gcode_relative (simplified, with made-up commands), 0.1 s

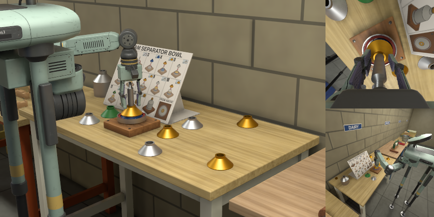R 587 160 105, 0 0 -100, 94 -34 0, 46. Base. Camera -404 -1318 645, 58 75 -31, 79 -62 -3

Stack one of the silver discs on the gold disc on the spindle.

G91 G1 X0.0 Y0.0 Z13.9 A0.0 B0.0 C0.0 S57.6
